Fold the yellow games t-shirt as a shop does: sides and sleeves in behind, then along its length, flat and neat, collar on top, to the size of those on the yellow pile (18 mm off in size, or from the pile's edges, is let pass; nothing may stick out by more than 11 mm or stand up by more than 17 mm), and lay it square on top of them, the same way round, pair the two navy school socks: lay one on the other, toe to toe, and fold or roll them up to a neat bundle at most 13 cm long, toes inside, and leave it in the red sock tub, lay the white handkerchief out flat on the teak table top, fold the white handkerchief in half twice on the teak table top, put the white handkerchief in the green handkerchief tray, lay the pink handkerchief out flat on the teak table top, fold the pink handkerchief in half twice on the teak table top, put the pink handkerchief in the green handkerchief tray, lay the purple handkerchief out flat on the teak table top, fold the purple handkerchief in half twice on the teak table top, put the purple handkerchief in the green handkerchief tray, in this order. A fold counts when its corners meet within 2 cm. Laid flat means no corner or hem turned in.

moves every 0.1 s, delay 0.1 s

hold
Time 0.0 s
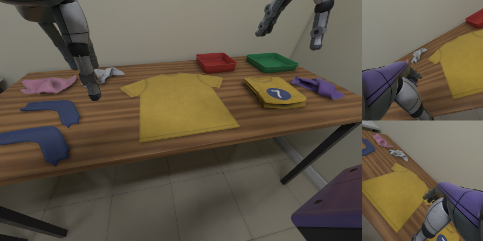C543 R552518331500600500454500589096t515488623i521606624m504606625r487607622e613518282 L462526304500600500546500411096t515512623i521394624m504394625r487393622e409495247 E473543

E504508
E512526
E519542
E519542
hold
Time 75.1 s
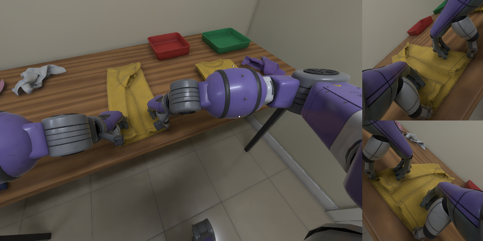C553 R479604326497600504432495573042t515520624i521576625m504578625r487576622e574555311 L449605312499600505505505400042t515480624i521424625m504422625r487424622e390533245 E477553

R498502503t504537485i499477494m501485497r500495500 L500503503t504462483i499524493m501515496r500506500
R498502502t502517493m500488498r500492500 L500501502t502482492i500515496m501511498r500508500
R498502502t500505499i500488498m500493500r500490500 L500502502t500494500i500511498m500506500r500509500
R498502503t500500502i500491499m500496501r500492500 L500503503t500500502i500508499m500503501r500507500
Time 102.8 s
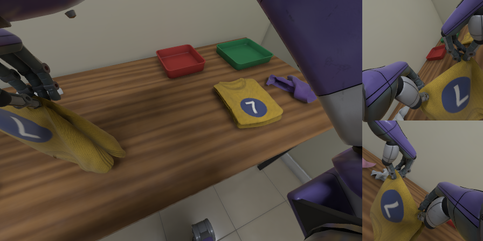C553 R440540287494599516462483591000t517546621i522560626m505557625r488550622e514492304 L406541293506599516466517408000t519457622i520440626m505443626r487449622e380521195 E477553

R489501481500502500500e484485480 L490501486500504500500i499529486
R490501483500502500500e486489483 L492501488499504500500
R492501485 L493501490499503500500
R495501492500501500500 L496501495500502500500
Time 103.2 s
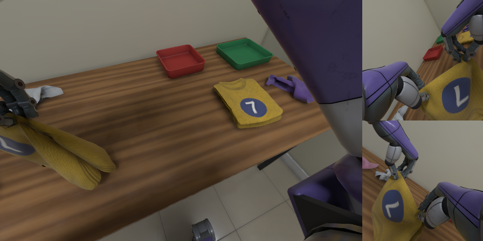C553 R436541279494599516465483592000t517546621i522560626m505557625r488550622e506488297 L402541287507599516460517410000t520457622i521440626m505443626r487449622e381522190 E477553

hold
R500500500 L500500500
hold
hold
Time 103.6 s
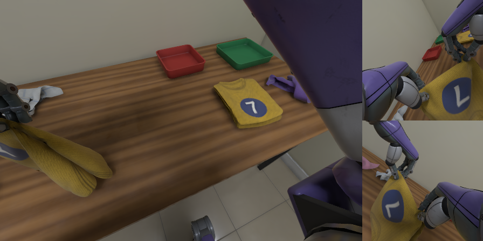C553 R435541278494599516466483592000t517546621i522560626m505557625r488550622e504488295 L402541286507599516459517410000t520457622i521440626m505443626r487449622e381523189 E477553

hold
B498502495
B495506488
B492511478
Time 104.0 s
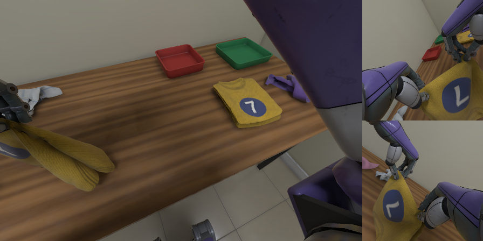C553 R435541278494599516466483592000t517546621i522560626m505557625r488550622e503487295 L402541286507599515459517410000t520457622i521440626m505443626r487449622e381523188 E477553

B489516469
B487521461
B484525453
B482528447
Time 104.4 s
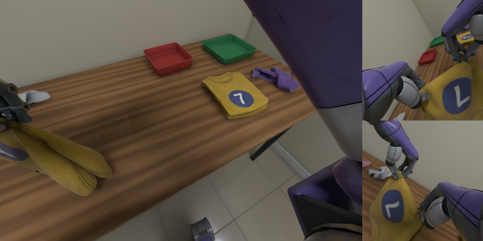C553 R435541278494599516466483592000t517546621i522560626m505557626r488550622e503488296 L402541286507599515459517410000t520457622i521440626m505443626r487449621e382523188 E477553

B480532440
L500500499 B479534435
B477537430
B476538428
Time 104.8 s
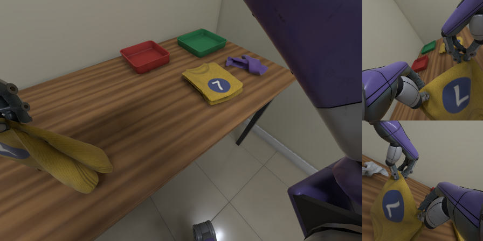C553 R435541278494599516466483592000t517546621i522560626m505557626r488550622e502488297 L402541286507599515459517410000t520456622i521440626m505444626r487449621e383523187 E477553

B476539426
B476540425
B476540425
Lt501465478 B476539426
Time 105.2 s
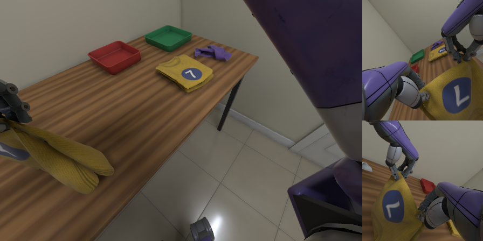C553 R435541278494599516466483592000t517546621i522560626m505557626r488550622e502488297 L402541286507599515459517410000t521456622i521440626m505444626r487449621e383523187 E477553

B477538428
B478536432
B479533436
B481530443
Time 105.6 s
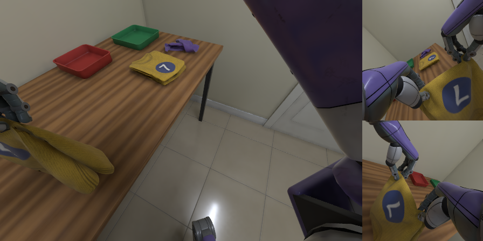C553 R435541278494599516466483592000t516546621i522560626m505557626r488550622e503488297 L402541286507599515459517410000t521456622i521440626m505444625r487449621e383523188 E477553

B482527448
B485524454
B488519463
B490514472
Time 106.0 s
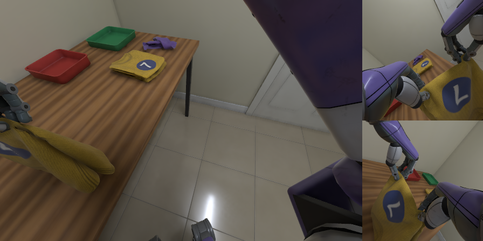C553 R435541278494599516466483592000t516546621i522560626m505557626r488550622e503488296 L402541286507599516459517410000t522456622i521440626m505444625r487449621e382523188 E477553

B493510480
B496505489
hold
hold
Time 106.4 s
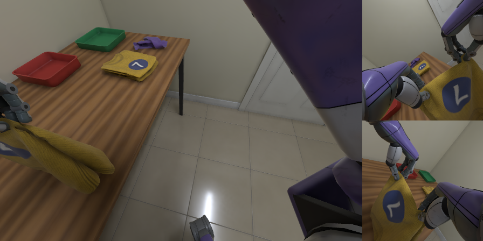C553 R435541278494599516466483592000t516546621i522560626m505557626r488550622e504488295 L402541286507599516459517410000t522456622i521440626m505444625r487449621e381523189 E477553

hold
hold
hold
hold
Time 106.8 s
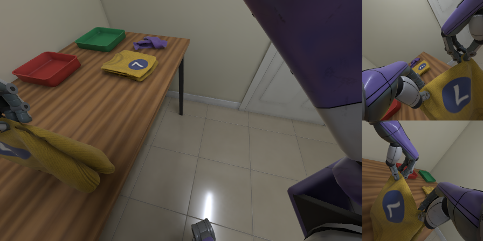C553 R435541278494599516466483592000t516546621i522560626m505557626r488550622e504488295 L402541286507599516459517410000t522456622i521440626m505444625r487449621e381523189 E477553

hold
hold
hold
hold
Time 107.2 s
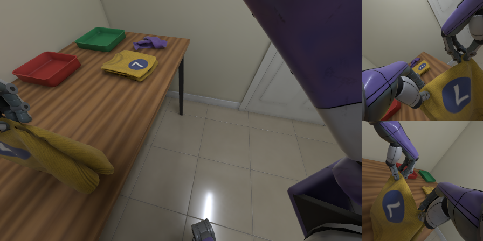C553 R435541278494599516466483592000t516546621i522560626m505557626r488550622e504488295 L402541286507599516459517410000t522456622i521440626m505444625r487449621e381523189 E477553

hold
hold
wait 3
R500506501 L500506501
R501512503 L500512503
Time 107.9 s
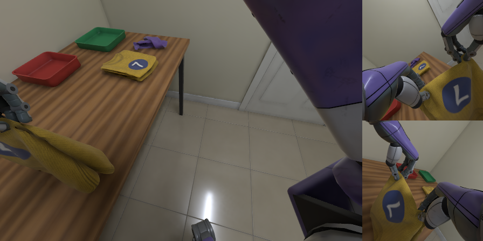C553 R435541278494599516466483592000t516546621i522560626m505557626r488550622e504488295 L402541286507599516459517410000t522456622i521440626m505444625r487449621e381523189 E477553

R501515504499499500500 L500514505499500501500
R502515506 L500514507499499501500
R503514510498500499500 L502514509498499501500
R503513513497500499500 L502513512498500501500
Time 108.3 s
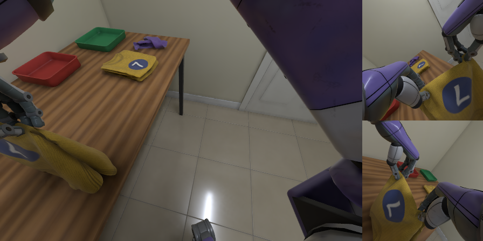C553 R435547279494599515465484592000t516546621i522560626m505557626r488550622e504491297 L402547288506599514460516410000t522456622i521440626m505444625r487449621e381523190 E477553

R504513518497500499500 L504513518497500501500
R506513523497500499500 L506513524497500502500
R507512528497500499500 L507511528497500502500
R508512531497500498500e519508515 L508511530497500502500
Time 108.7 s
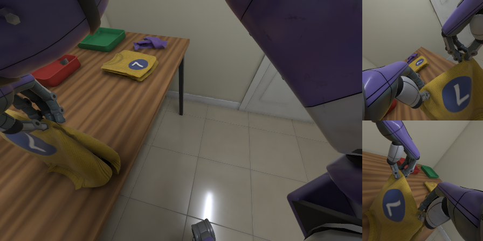C553 R437552287496599511465488593000t516546621i522560626m505557626r488550622e508495303 L403553295505599510460511409000t522456622i521440626m505444625r487449621e380523198 E477553

R507513531496500498500e520507514 L508513531497500501500
R507514530496500499500 L508515530497500502500
R507516528495500499500 L508516528495500502500
R506518527494500498500 L507518526494500503500e505497534
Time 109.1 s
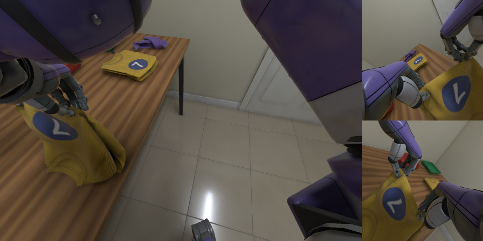C553 R440558299498600505464494593000t516546621i522560626m505557626r488550622e516499309 L407558308503600505459506409000t522456622i521440626m505444625r487449621e380523213 E477553

R506520525494500497500 L506521525494500503500e507496533
R506522524494500497500 L506522524495500503500r500501500e508500533
R505523523494500498500 L506523523495500503500
R505524523494500498500 L506523523494500503500
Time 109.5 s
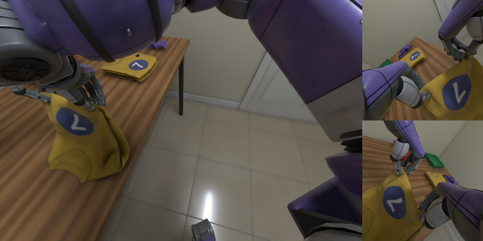C553 R443567310502600496464504593000t516546621i522560626m505557626r488550622e522506314 L409567319499600496459496409000t522456622i521440626m505444625r487449621e382523227 E477553

R505523524494500498500 L506523524494500503500
R505524523493500498500 L506524523494500503500
R505525522493500498500 L506525522494500503500
R505524522494500498500 L506524522494500504500
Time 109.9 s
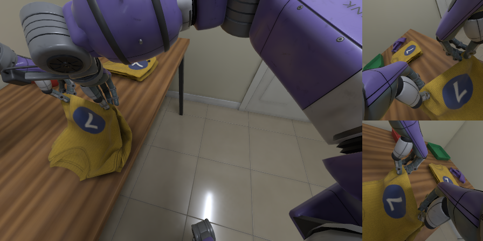C553 R445577320505599486464515592000t516546621i522559626m505557626r488550622e526513317 L412577328495599487459486410000t522456622i521440626m505444625r487450621e388525241 E477553

R505523521494500498500e501512502 L506524521494500504500
R505522519495500498500e500510501 L505522519495500503500
R504521518495500498500e499512501 L504521517495500502500
R504519516495500498500e499514501 L504519516495500503500
